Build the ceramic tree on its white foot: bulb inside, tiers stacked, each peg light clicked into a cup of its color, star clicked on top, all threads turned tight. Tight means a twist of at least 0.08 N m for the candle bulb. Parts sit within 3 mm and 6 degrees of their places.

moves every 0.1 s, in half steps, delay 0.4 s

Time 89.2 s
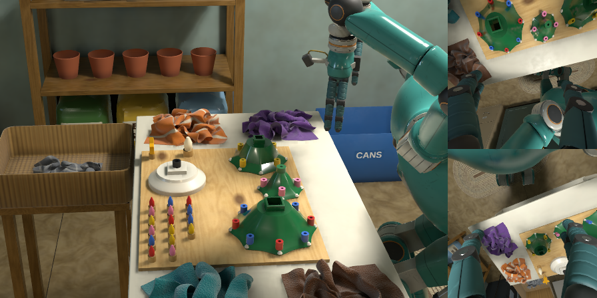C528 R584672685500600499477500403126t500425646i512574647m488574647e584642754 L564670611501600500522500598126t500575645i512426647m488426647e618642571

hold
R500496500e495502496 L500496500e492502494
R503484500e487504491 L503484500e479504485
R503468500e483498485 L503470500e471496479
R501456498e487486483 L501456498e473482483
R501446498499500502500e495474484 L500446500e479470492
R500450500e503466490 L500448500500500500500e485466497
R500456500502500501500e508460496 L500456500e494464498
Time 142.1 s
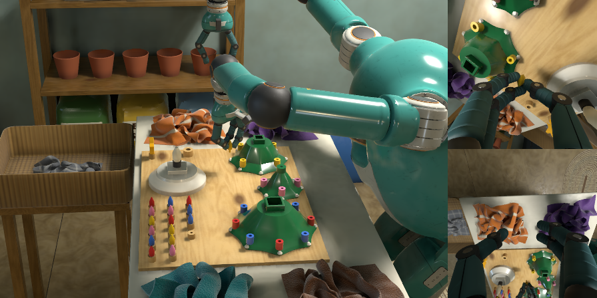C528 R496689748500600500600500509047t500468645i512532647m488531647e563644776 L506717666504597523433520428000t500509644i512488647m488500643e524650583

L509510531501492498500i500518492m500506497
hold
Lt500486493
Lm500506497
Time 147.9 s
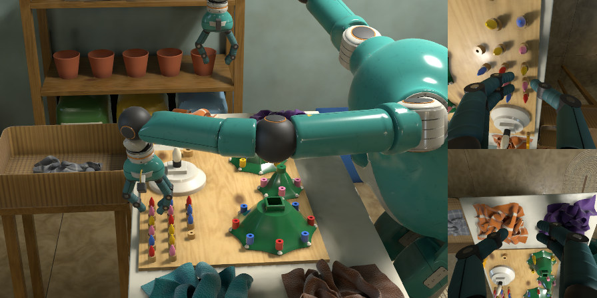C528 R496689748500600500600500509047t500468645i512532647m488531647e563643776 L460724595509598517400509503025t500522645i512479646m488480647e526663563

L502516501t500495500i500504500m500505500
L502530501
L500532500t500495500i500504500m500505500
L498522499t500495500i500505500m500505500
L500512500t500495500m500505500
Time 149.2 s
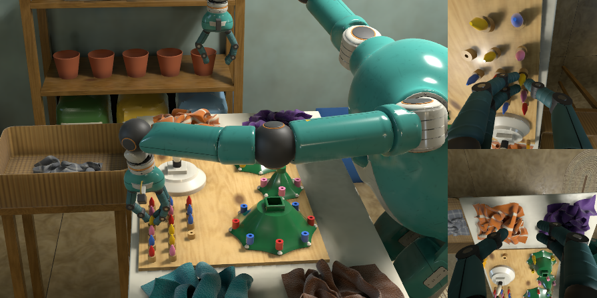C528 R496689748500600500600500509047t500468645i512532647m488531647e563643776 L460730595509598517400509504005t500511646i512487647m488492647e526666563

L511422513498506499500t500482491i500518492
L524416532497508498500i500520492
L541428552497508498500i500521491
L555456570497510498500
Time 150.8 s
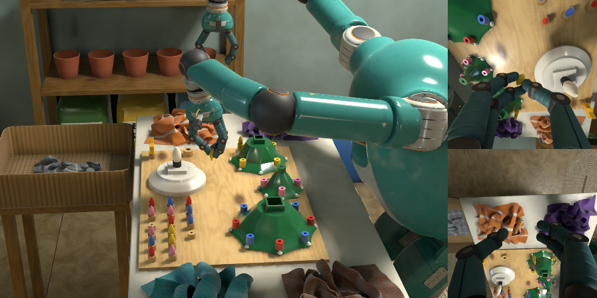C528 R496689748500600500600500509047t500468645i512532647m488531647e563644776 L497709641517598506405515527000t500507644i512487647m488500643e525651573

L568500584498510496500
L569502585498510496500
L566502586499510494500
L566502586501510496500
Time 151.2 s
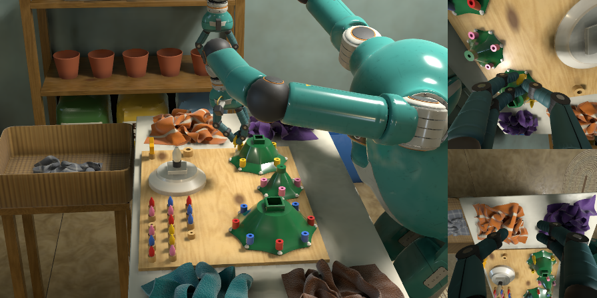C528 R496689748500600500600500509047t500468645i512532647m488531647e563644776 L514709662520598502408518535000t500507644i512487647m488500643e524650587

L566508583500510497500
L557528571500510497500
L545546557500508497500
L524546532
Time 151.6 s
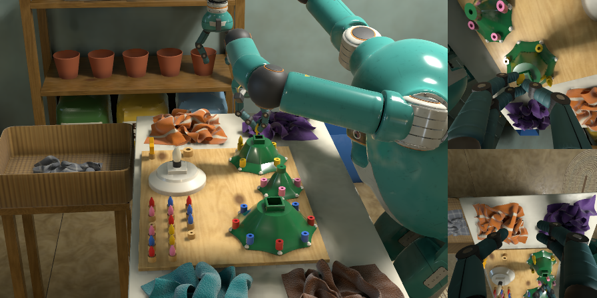C528 R496689748500600500600500509047t500468645i512532647m488531647e563644776 L527709678523597500411521541000t500507644i512487647m488500643e526650604

L507536510
L500520500500500500500
hold
hold
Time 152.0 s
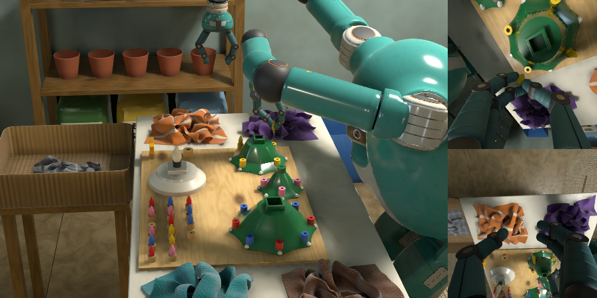C528 R496689748500600500600500509047t500468645i512532647m488531647e563644776 L537717690525597498414523546000t500507644i512487647m488500643e529655617

Lt500486493i500522489
hold
hold
L496508502498500496500
L493516502498500493500
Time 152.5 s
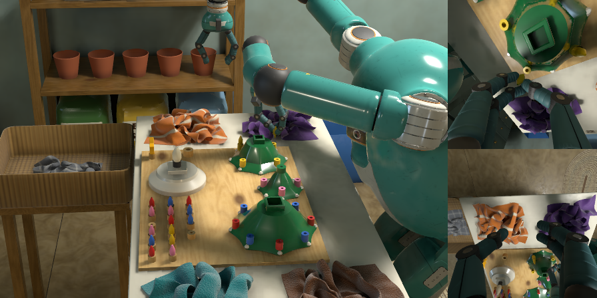C528 R496689748500600500600500509047t500468645i512532647m488531647e563644776 L537719690525597498414523546000t500507644i512487647m488500643e529656617

L495520504499500494500
L496518502500500497500
L500518500
L500518500
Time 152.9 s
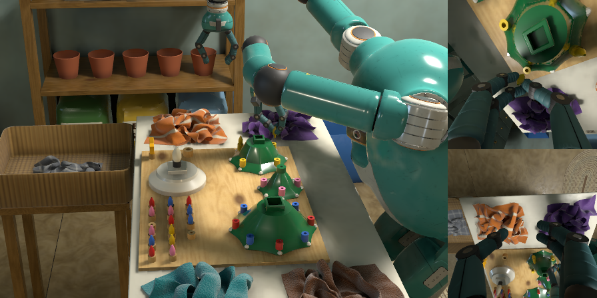C528 R496689748500600500600500509047t500468645i512532647m488531647e563644776 L536720690527596497415525546000t500507644i512487647m488500643e529658618

L500518500
L500520500
L500524500
L500530500
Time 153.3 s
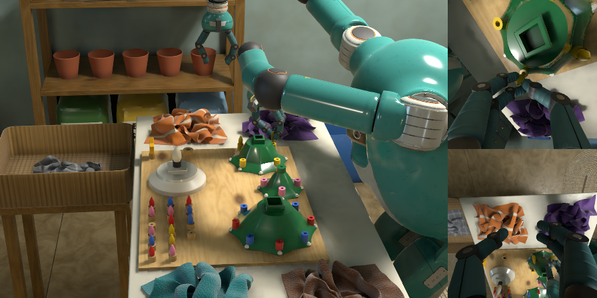C528 R496689748500600500600500509047t500468645i512532647m488531647e563644776 L536724691529596496415527545000t500507644i512487647m488500643e529660619

hold
L501520498t500484492i500519493
hold
hold
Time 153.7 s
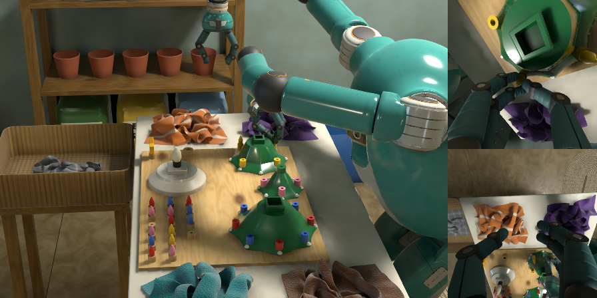C528 R496689748500600500600500509047t500468645i512532647m488531647e563644776 L536727691529596497415527545000t500506644i512486647m488500643e529662619

L501514498t500489495i500515495m500506497
L501508498t500497498i500506498m500502499
L501504498t500501500i500500499m500499500
L501498498t500503500i500499500m500498500
L500486500t500503500i500497500m500497500
L498470499t500504500i500496500m500496500
L496444492502502501500t500512501i500491499m500485502
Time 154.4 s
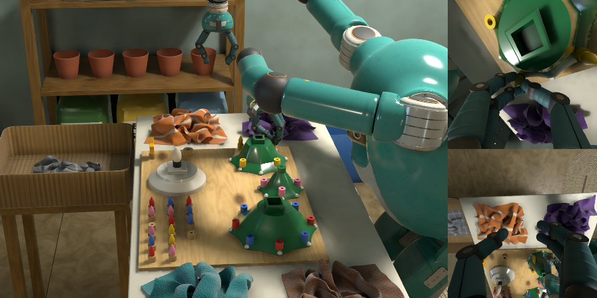C528 R496689748500600500600500509047t500468645i512532647m488531647e563644776 L535727691529596496415527545000t500506643i512484647m488498644e529662619

L488428479t500512502i500494500m500485503
L473438453502504501500t500510502i500499500m500486503
L457460427504506501500t500505501i500502500m500492501e480470426
L449482411504506501500t500503501
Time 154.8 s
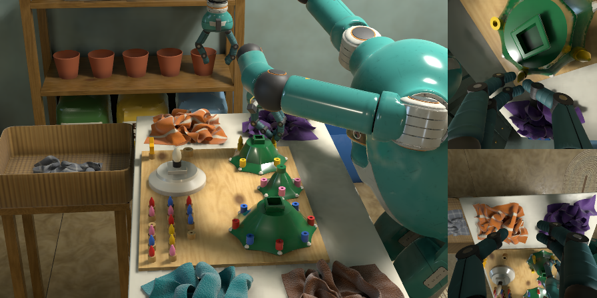C528 R496689748500600500600500509047t500468645i512532647m488531647e563644776 L535721690528596497415526546007t500511643i512480647m488494644e529658618

L445494406503506502500m500498500
L447500407503508502500
L446500408503508502500
L444500407503508502500
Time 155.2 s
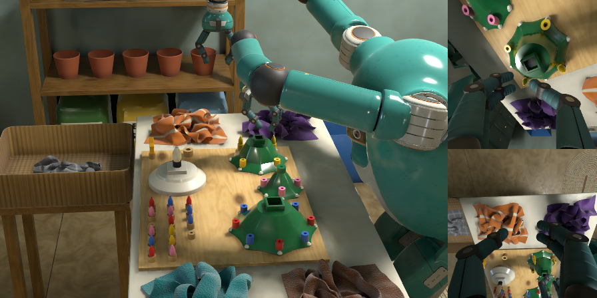C528 R496689748500600500600500509047t500468645i512532647m488531647e563643776 L527711676527596498417524550025t500521645i512478647m488480646e525652604

L444500407503508502500
L447500407503508502500
L447500407503508502500
L447500407503508502500
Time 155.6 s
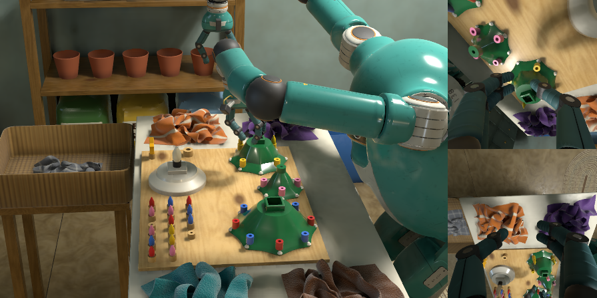C528 R496689748500600500600500509047t500468645i512532647m488531647e563643776 L515711656525597500419521555026t500522646i512478647m488480646e523652585

L446500408505508504500
L446500408504508505500
L446500408502508504500
L446500408503508502500
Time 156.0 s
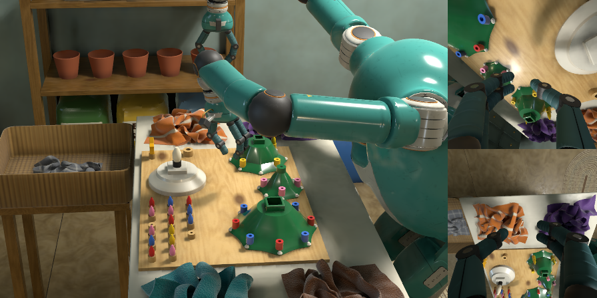C528 R496689748500600500600500509047t500468645i512532647m488531647e563643776 L503711636524597501422518560026t500522646i512478647m488480646e525654570

L447500407503508502500
L445500406502508504500
L446502408502508504500
L447508410503508502500
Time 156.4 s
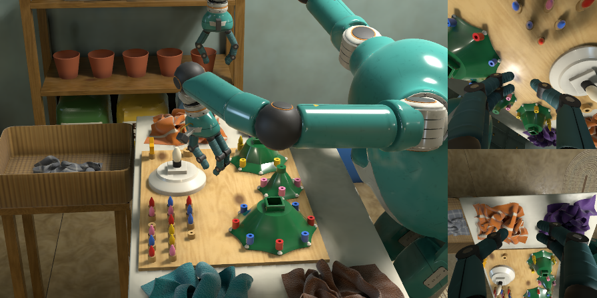C528 R496689748500600500600500509047t500468645i512532647m488531647e563643776 L492711617521598503426514565026t500522646i512478647m488480646e528655558

L449516413503506502500
L459540431502506504500
L470558449
L484556474500504503500
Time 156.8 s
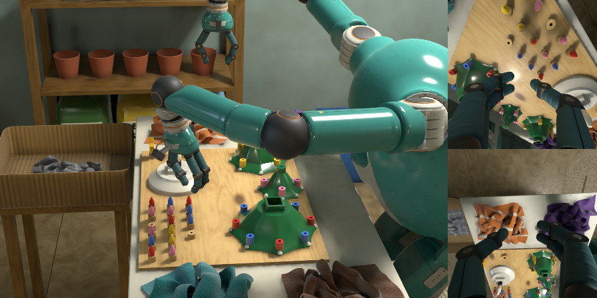C528 R496689748500600500600500509047t500468645i512532647m488531647e563643776 L480712597520598505429511570026t500522646i512478647m488480646e531656553

L493538492
L500518500
hold
hold
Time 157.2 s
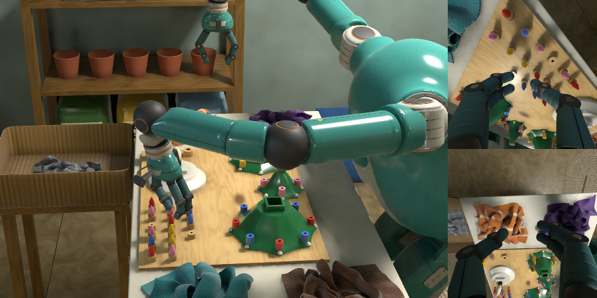C528 R495689748500600500600500509047t500468645i512532647m488531647e563643776 L473723585518598506432509573026t500522646i512478647m488480646e531662551

L499500502
hold
hold
hold
L499516502t500495500i500505500m500505500
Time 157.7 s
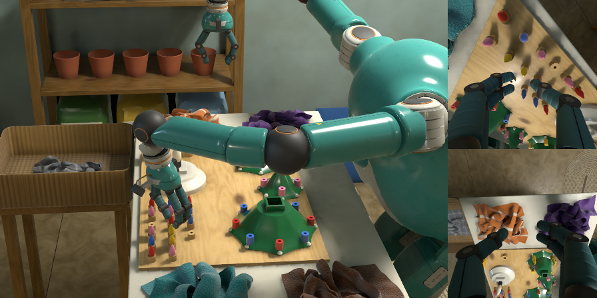C528 R496689748500600500600500509047t500468645i512532647m488531647e563643776 L473724586518598505432508573026t500522646i512478647m488480646e531663551

L497532500
L498534499t500494500i500505500
L498522499t500494500i500505500m500505500
L500510500t500495500i500505500m500505500
Lt500495500i500505500
Lt500495500i500506500m500505500
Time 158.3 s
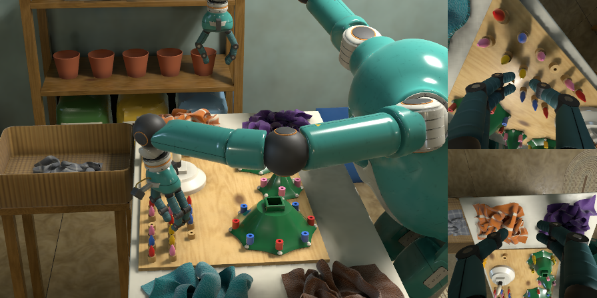C528 R495689748500600500600500509047t500468645i512532647m488531647e563643776 L473729586518598505432509573017t500517646i512483647m488484646e530665552

Lt500495500i500506500m500505500
Lt500500499i500501499m500505500
L500498500t500500499i500500499m500505500
L500488500t500497499i500504499m500501500
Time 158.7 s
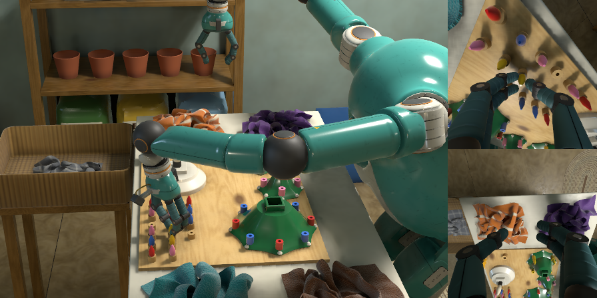C528 R496689748500600500600500509047t500468645i512532647m488531647e563643776 L473730586518598505432508573008t500512646i512487647m488488646e530666552

L500472503t500489496i500509497m500505497
L511450515499508502500t500482492i500515494m500509494e504466495
L525438530498520503500t500479489i500519491m500513493
L544450552496528505500t500481490i500520491m500510495
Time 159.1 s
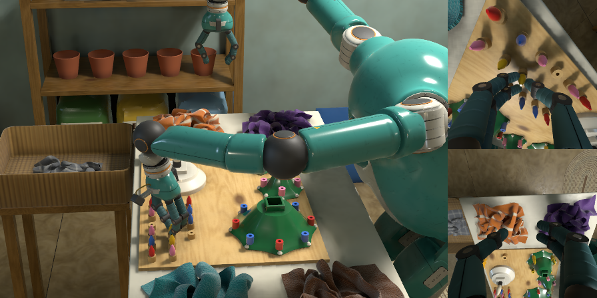C528 R496689748500600500600500509047t500468645i512532647m488531647e563643776 L473730586518598505432509573005t500512646i512487647m488493647e530666552

L558470570498530506500t500483491i500521490m500507497
L565490580496534505500i500522490
L568496584496536505500
L568500584498536503500
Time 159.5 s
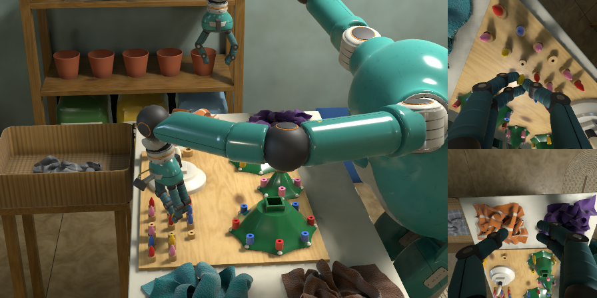C528 R496689748500600500600500509047t500468645i512532647m488531647e563644776 L476720590516599503439508579000t500507644i512487648m488500643e531658550

L565502580496536502500
L564502579495536504500
L562500578495536504500
L562500578494538501500
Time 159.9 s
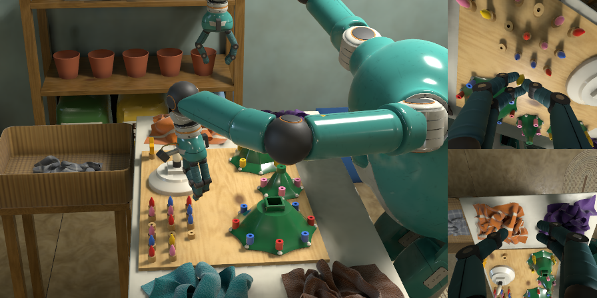C528 R496689748500600500600500509047t500468645i512532647m488531647e563644776 L490717607512599496460508591000t500507644i512487648m488500643e531656552

L562500578494538501500e481490563
L562500578493536500500e483488567
L564500579493536500500t500484492
L567502581493536500500
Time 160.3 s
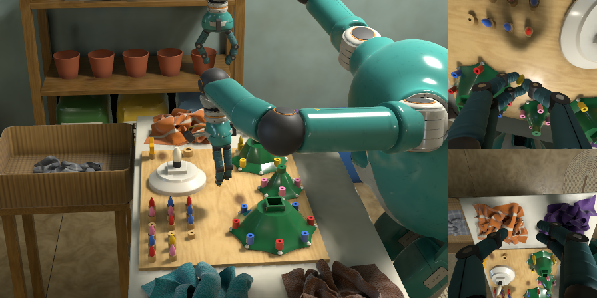C528 R496689748500600500600500509047t500468645i512532647m488531647e563644776 L504717623507599490486511598000t500507644i512487648m488500643e527655561

L569500582493536500500
L569500582494534498500
L567500581492532497500
L564500579492528497500
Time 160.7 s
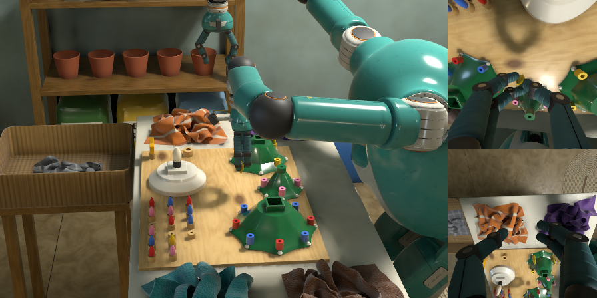C528 R496689748500600500600500509047t500468645i512532647m488531647e563644776 L519717642502598482516517597000t500507644i512487648m488500643e524654578

L557502568494524498500
L539506545498516499500
L520510524500506500500
L506508509
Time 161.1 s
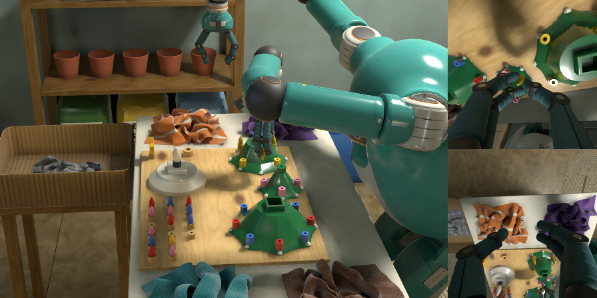C528 R496689748500600500600500509047t500468645i512532647m488531647e563644776 L532717657499597477537522590000t500507644i512487648m488500643e524653599

hold
hold
hold
hold
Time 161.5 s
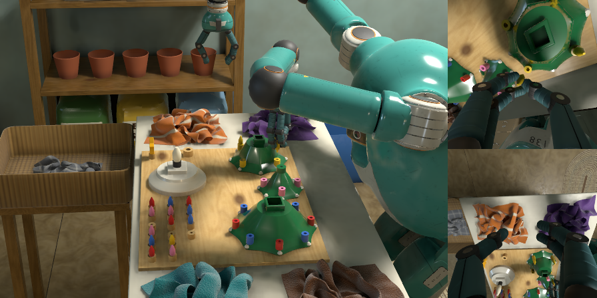C528 R496689748500600500600500509047t500468645i512532647m488531647e563644776 L539719666497597475546523586000t500507644i512487648m488500643e526654607

L499510502t500485492i500523489
L499518504
L500522503
L502520501500500503500
L500518500
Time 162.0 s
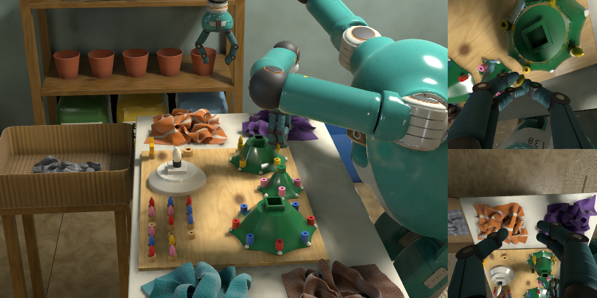C528 R496689748500600500600500509047t500468645i512532647m488531647e563644776 L539720666498597475545523586000t500507644i512487648m488500643e526654607

L500518500500500500500
L500518500
L500520500
L500524500
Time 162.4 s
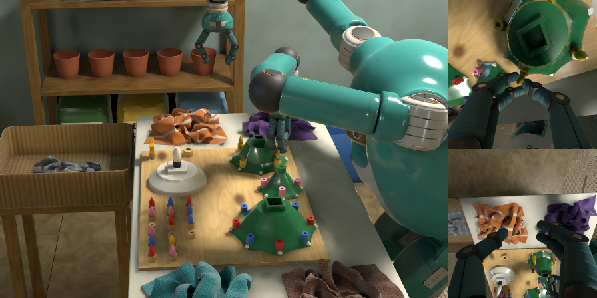C528 R496689748500600500600500509047t500468645i512532647m488531647e563644776 L539724666496597475545524586000t500507644i512487647m488500643e526657608

L500528497
L498524499
Lt500483491i500520492
hold
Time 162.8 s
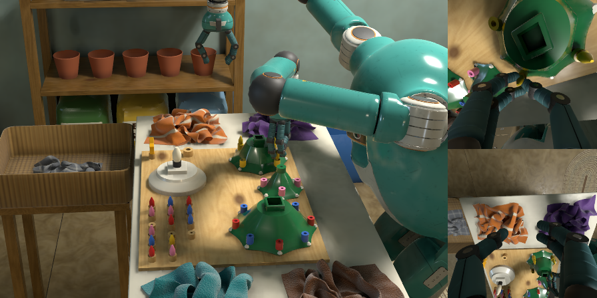C528 R496689748500600500600500509047t500468645i512532647m488531647e563644776 L539727667497597475545523586000t500506644i512487647m488500643e526659609

hold
L500514497t500492497i500511497m500503499
L498508499t500501500i500501500m500501500
L498504499t500502500i500499500m500499500
L498498499t500503500i500498500m500498500
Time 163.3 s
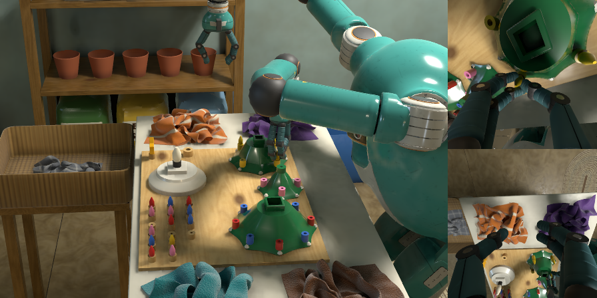C528 R496689748500600500600500509047t500468645i512532647m488531647e563644776 L539728667496597476545524586000t500504643i512485647m488499643e526659609

L500484497t500503500i500497500m500496500
L498470496t500508500i500493499m500488501
L491454486500504500500t500511502i500493499m500484503
L480444470501508498500t500511502i500497499m500485503
L463458446501512496500
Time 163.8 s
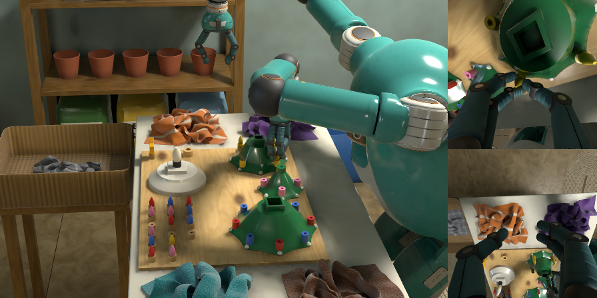C528 R495689748500600500600500509047t500468645i512532647m488531647e563644776 L539726667497597475545523586002t500509643i512482648m488497643e526658609

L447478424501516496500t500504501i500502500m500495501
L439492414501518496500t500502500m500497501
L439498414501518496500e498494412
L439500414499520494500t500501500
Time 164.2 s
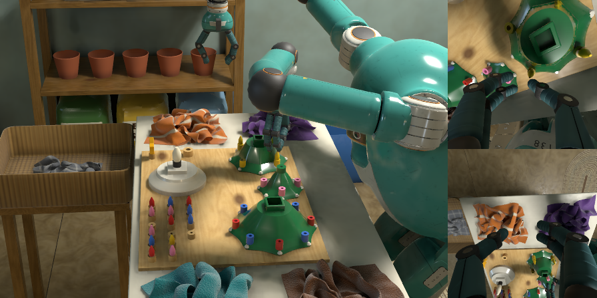C528 R496689748500600500600500509047t500468645i512532647m488531647e563644776 L535717660497597476550522584023t500520645i512477647m488482646e524653601

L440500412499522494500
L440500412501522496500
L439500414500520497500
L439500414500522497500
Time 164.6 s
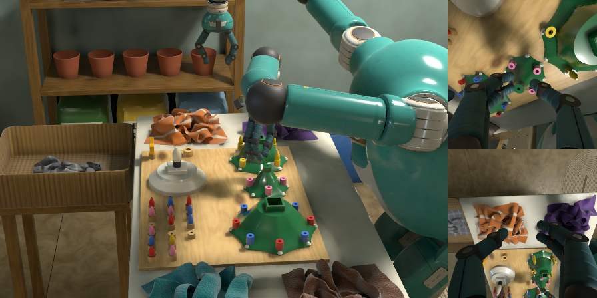C528 R496689748500600500600500509047t500468645i512532647m488531647e563644776 L520716640497597477564519575025t500521645i512479647m488480647e524652581

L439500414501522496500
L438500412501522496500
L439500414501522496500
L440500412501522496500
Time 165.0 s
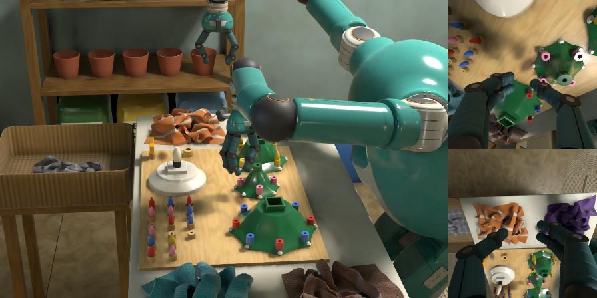C528 R496689748500600500600500509047t500468645i512532647m488531647e563644776 L509716623497598478574517565025t500522645i512479647m488480647e527653563

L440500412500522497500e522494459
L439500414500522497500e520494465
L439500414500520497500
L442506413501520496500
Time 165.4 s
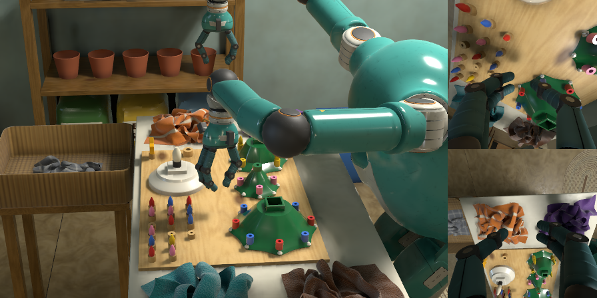C528 R496689748500600500600500509047t500468645i512532647m488531647e563644776 L496716605497598480584513553025t500522645i512479647m488480647e532655550

L441502418500520497500
L448520425500516497500
L458534439500514497500
L474538464
